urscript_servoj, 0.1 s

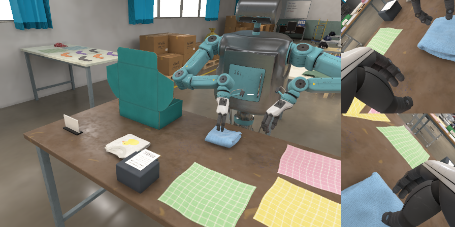R joints 60 18 -77 113 22 -89 71, 442 12 878, 0 4 -100, 97 23 0, 40, tips 15 20 125, 21 74 126, 4 74 125. L joints 65 73 -79 140 39 -58 55, 387 214 911, 0 -3 -100, -92 39 -1, 32, tips 15 -23 124, 21 -70 125, 4 -70 125. Torso joints 301. Base. Camera 1418 345 1395, -76 -50 -42, -56 83 3
servoj([1.0494, 0.3133, -1.3420, 1.9698, 0.3811, -1.5571, 1.2332]) # right
rq_move(149) # right
set_thumb([0.015, 0.020, 0.125]) # right
set_index([0.021, 0.074, 0.126]) # right
set_middle([0.004, 0.074, 0.125]) # right
servoj([1.1295, 1.2703, -1.3741, 2.4506, 0.6848, -1.0194, 0.9659]) # left
rq_move(170) # left
set_thumb([0.015, -0.023, 0.124]) # left
set_index([0.021, -0.070, 0.125]) # left
set_middle([0.004, -0.070, 0.125]) # left
set_torso([0.301])
set_base([0.000, 0.000, 0.0000])

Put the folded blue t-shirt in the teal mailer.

servoj([1.0800, 0.2288, -1.3218, 1.8284, 0.3810, -1.5779, 1.2316]) # right
set_thumb([0.015, 0.019, 0.125]) # right
servoj([1.1659, 1.3494, -1.3423, 2.3987, 0.8001, -0.9727, 0.8706]) # left
rq_move(169) # left
set_index([0.021, -0.071, 0.125]) # left
